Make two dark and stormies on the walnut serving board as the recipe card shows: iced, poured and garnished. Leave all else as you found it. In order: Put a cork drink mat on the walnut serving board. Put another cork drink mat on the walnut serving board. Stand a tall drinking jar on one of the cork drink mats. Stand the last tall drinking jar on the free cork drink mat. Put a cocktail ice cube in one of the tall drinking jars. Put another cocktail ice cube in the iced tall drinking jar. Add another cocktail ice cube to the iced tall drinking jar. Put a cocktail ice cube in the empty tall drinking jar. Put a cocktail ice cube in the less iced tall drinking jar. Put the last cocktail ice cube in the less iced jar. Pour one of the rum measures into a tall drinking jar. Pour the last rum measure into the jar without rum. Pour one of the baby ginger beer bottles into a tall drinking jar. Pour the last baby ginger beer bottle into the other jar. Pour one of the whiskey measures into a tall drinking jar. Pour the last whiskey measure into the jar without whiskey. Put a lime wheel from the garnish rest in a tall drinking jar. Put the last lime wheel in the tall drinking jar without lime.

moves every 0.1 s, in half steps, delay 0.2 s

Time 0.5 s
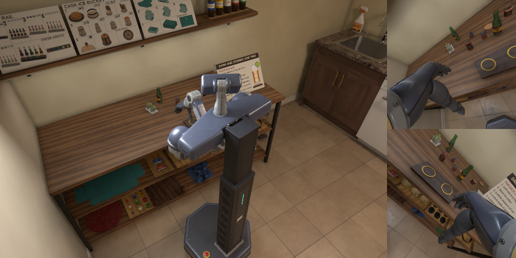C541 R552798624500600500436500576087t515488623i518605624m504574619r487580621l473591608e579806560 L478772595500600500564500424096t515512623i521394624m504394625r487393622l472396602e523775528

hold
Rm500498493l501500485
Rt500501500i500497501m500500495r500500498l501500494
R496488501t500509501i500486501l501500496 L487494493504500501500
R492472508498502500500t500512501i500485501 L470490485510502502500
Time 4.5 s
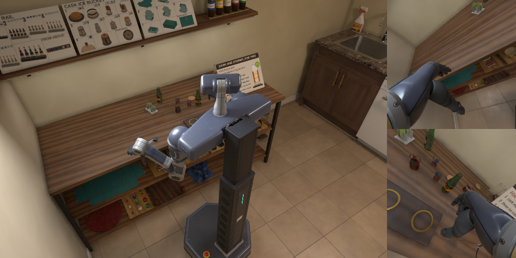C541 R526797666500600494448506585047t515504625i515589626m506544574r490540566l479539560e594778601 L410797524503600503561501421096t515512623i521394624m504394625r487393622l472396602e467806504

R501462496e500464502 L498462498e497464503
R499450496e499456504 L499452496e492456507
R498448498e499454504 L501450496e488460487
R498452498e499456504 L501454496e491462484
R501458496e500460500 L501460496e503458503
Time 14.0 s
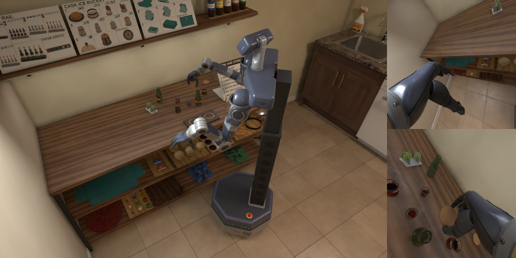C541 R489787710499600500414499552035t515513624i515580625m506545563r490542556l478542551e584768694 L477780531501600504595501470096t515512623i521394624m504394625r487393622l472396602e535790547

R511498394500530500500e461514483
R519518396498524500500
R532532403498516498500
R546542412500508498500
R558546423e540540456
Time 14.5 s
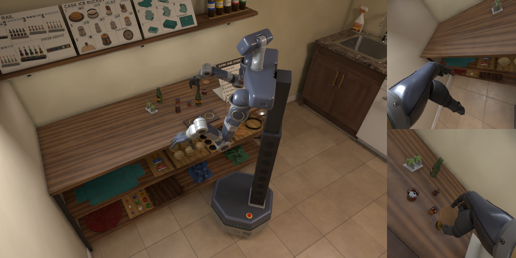C541 R493785683499600500430500571035t515513624i515580625m506545562r490542556l478542551e577771690 L476780531501600504595501470096t515512623i521394624m504394625r487393622l472396602e535790547

R565546438500496500500t500515499i502484498r500501500e562534458
R566544451498492500500e576524463
R561540462498492500500e577506476
R556536469500492498500e572488497
R555538471500490498500e568466525
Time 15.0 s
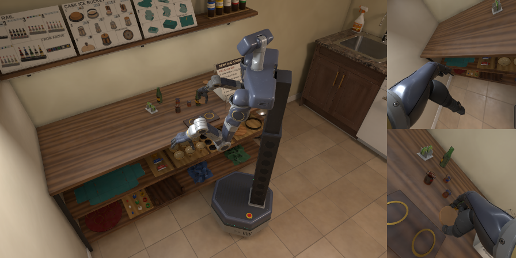C541 R509797666499600500429499570035t515512625i515580625m506545562r490543556l478542551e590781678 L477780531501600504595501470096t515512623i521394624m504394625r487393622l472396602e535790547

R557540472500490500500e558444552
R549540474498494500500e535442555
R533536479498496498500e509458541
R516522485e497480524
hold
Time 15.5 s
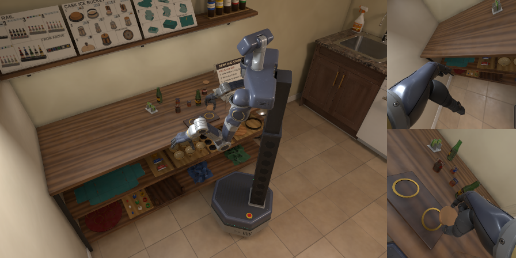C541 R523807659499600500424499565035t515512625i515580625m506545562r490543556l478542551e606771686 L477780531501600504595501470096t515512623i521394624m504394625r487393622l472396602e535790547

R502500498
hold
hold
hold
hold
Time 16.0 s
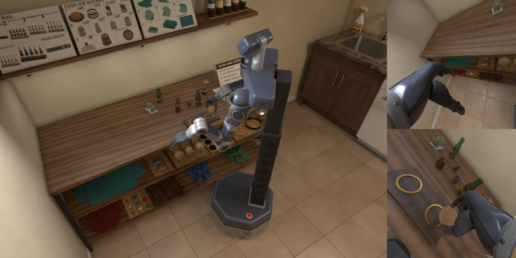C541 R524809658500600500424500565035t515512625i515580625m506545562r490543556l478542551e606768689 L477780531501600504595501470096t515512623i521394624m504394625r487393622l472396602e535790547

R500500500
hold
hold
hold
R495508493e484498507
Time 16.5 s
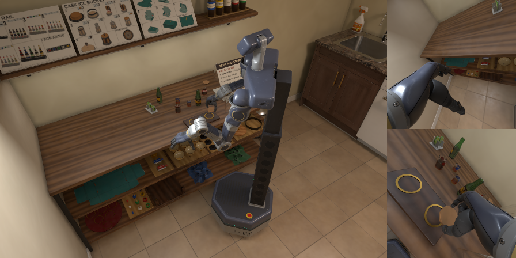C541 R523809658500600500424500565035t515512625i515580625m506545562r490543556l478542551e606768689 L477780531501600504595501470096t515512623i521394624m504394625r487393622l472396602e535790547

R489516485e466498513
R485524482e466508505
R485528482
R491528486
R496526491
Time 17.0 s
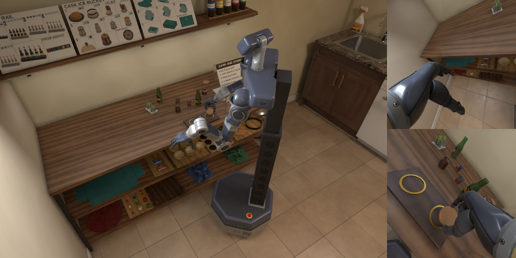C541 R521814655500600500424500565035t515512625i515580625m506545562r490543556l478542551e601769690 L477780531501600504595501470096t515512623i521394624m504394625r487393622l472396602e535790547

R499520496
R500512498
R502510498
R502508500t501512499i501489499
R502504500t500504500i500496500
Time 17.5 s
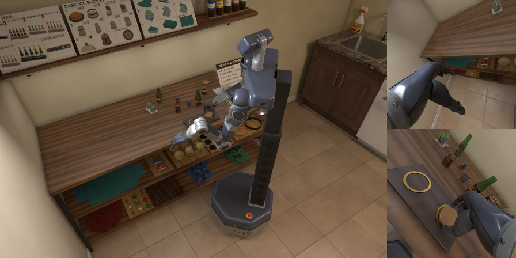C541 R519819653500600500424500565035t515512625i515580625m506545562r490543556l478542551e599771689 L477780531501600504595501470096t515512623i521394624m504394625r487393622l472396602e535790547

Rt500499500i500501500
Rt500498500i500503500
Rt500497500i500504500
Rt500497500i500505500
Rt500493500i500510500m500499505r500498503l500499501
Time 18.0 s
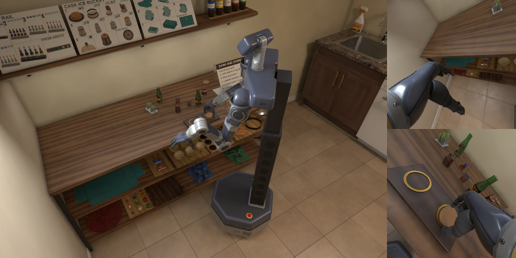C541 R519820653500600500424499565038t514509625i515580625m506545562r490543556l478542551e599770689 L477780531501600504595501470096t515512623i521394624m504394625r487393622l472396602e535790547

Rm500498507r500499503l501498505
Ri500506500m500499508r500498507l500499504
Rt501499500i500501500m500499507l500499503
Rm500500505r500500504l500500502
Rt500501500r500500502
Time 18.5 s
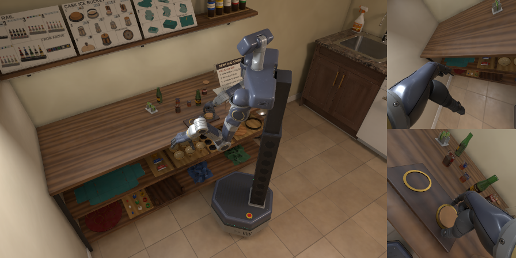C541 R520820654500600500424500565049t515503625i515591625m506544570r490541561l478540555e599771689 L477780531501600504595501470096t515512623i521394624m504394625r487393622l472396602e535790547

Rr500500502l501500502
hold
Rl500500502
R502496498r500499501l500500502
R502480498
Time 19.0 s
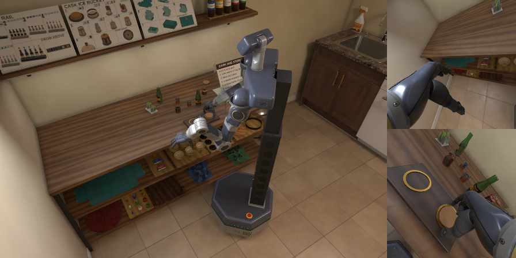C541 R520820654500600500424500565049t515503625i515590625m506544574r490541565l479540558e599770689 L477780531501600504595501470096t515512623i521394624m504394625r487393622l472396602e535790547

R502458498r500500501
R500440498
R500430500500504502500
R503422507501516504500
R502422517503526505500
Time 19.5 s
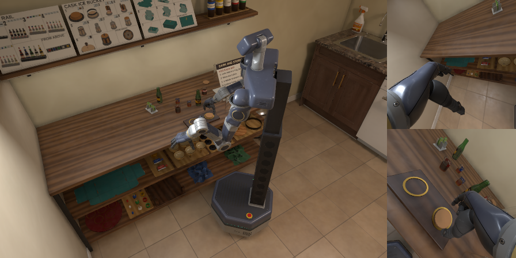C541 R519810654500600500424500565049t515503625i515590625m506544574r490540566l478540559e598771689 L477780531501600504595501470096t515512623i521394624m504394625r487393622l472396602e535790547

R499436533503532507500
R496452546503536507500
R493464560503536507500
R487470569503536505500
R483472578505536505500
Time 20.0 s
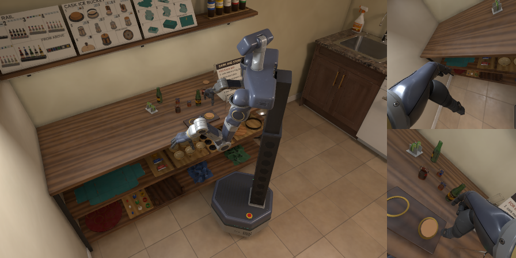C541 R519793662494600502444495583049t515503625i515590625m506544574r490540566l478540559e593778682 L477780531501600504595501470096t515512623i521394624m504394625r487393622l472396602e535790547

R478476583505536507500e474496509
R476476591507536508500e473486521
R473478594507534508500e470482524
R473480596505534507500e468482526
R473480596505534507500e468478526
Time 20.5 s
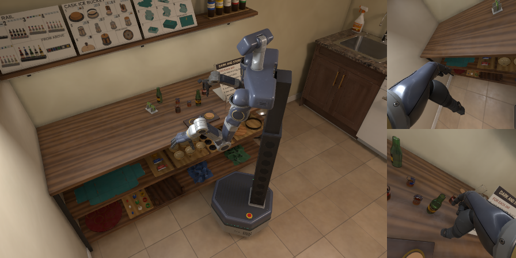C541 R513786685491599508476490596049t515503625i515590625m506544574r490540566l478540559e586779682 L477780531501600504595501470096t515512623i521394624m504394625r487393622l472396602e535790547

R473480596507532508500e470474526
R473482596507532508500e470474526
R474486599507532508500e468474524
R476488599508532508500e468472524
R478490600508532508500e471472522
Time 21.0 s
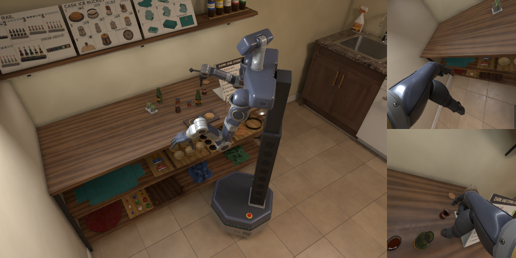C541 R504782713489598515507486599049t515503625i515590625m506544574r490540566l478540559e578773689 L477780531501600504595501470096t515512623i521394624m504394625r487393622l472396602e535790547

R480492600508530510500e469472520
R482496600508530512500e470472516
R486500599508532512500e468472514
R495508599507532514500e471474512
R502516595507532516500e474478509
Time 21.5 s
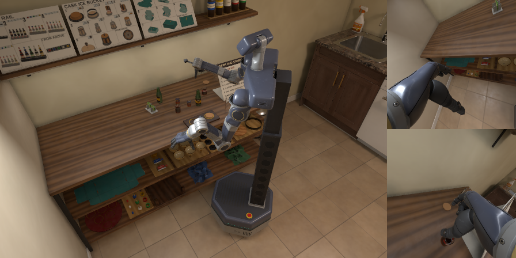C541 R498780741486596524537482591049t515503625i515590625m506544574r490540566l478540559e569765694 L477780531501600504595501470096t515512623i521394624m504394625r487393622l472396602e535790547

R512524587507532516500e481484504
R522534577509532516500e485492501
R535546563508532518500
R547558547506532518500
R561570530504530517500
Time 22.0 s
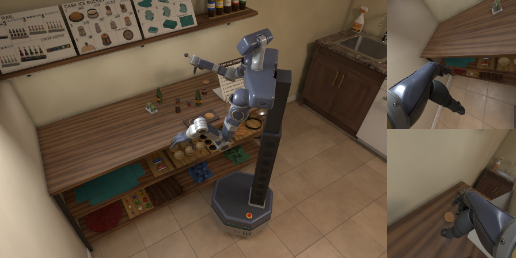C541 R500787765482592534565486574049t515503625i515590625m506544574r490540566l478540559e563760696 L477780531501600504595501470096t515512623i521394624m504394625r487393622l472396602e535790547

R567576513504530517500
R566578498502530517500
R559574490503528515500e525532479
R543558491502524511500
R522538495500520508500
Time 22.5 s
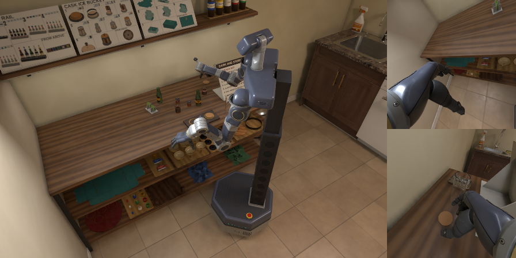C541 R516807771478588542585497552049t515503625i515590625m506544574r490540566l478540559e568768692 L477780531501600504595501470096t515512623i521394624m504394625r487393622l472396602e535790547

R509518498
hold
hold
hold
hold
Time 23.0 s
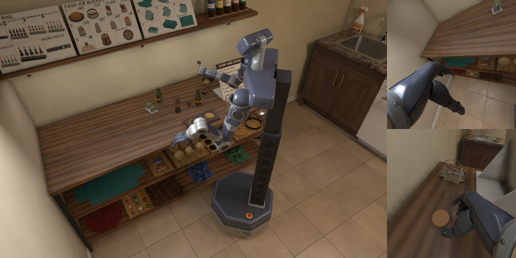C541 R521815771479587545591501542049t515503625i515590625m506544574r490540566l478540559e570771689 L477780531501600504595501470096t515512623i521394624m504394625r487393622l472396602e535790547

hold
R501496496
hold
hold
hold
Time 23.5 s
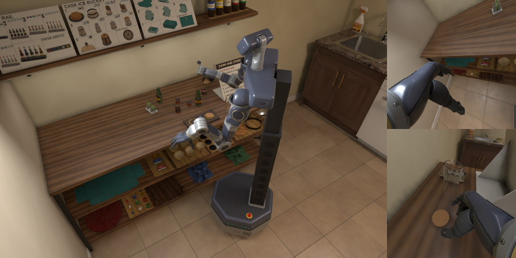C541 R521814770479587545591500542049t515503625i515590625m506544574r490540566l478540559e570771689 L477780531501600504595501470096t515512623i521394624m504394625r487393622l472396602e535790547

R498510508
R494524519
R491536525502500500500
R491538525
R494532517
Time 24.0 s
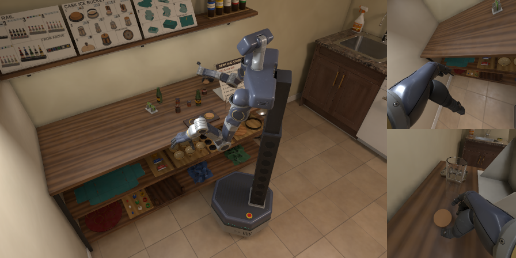C541 R520818773479587545591500542049t515503625i515590625m506544574r490540566l478540559e568769690 L477780531501600504595501470096t515512623i521394624m504394625r487393622l472396602e535790547

R495520511
R499510504
hold
hold
Rt500503500i500496500
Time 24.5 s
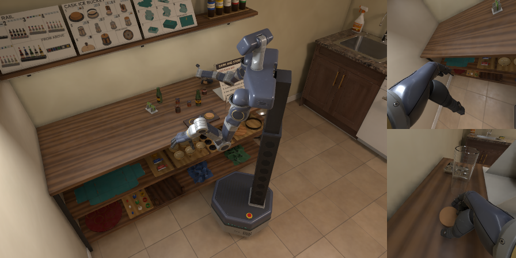C541 R518825777479586546591500542049t515503625i515590625m506544574r490540566l478540559e561766691 L477780531501600504595501470096t515512623i521394624m504394625r487393622l472396602e535790547

Ri500495500
Rt500503500
Rt500503500i500495500
Rt500503500i500495500
Rt500503500i500495500
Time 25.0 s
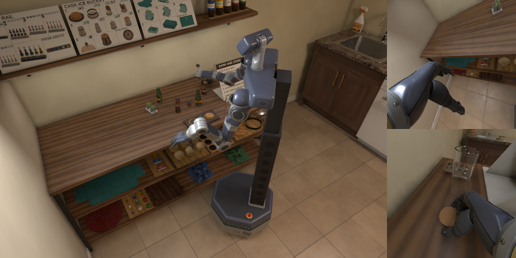C541 R518825777479586546591500542044t515506625i515586625m506544574r490540566l478540559e561766691 L477780531501600504595501470096t515512623i521394624m504394625r487393622l472396602e535790547

Rt500503500i500495500
Rt500503500i500495500
Rt500503500i500495500
Rt500501500i500498500
Rt500507500i501493499m500500499r500500498l501500499
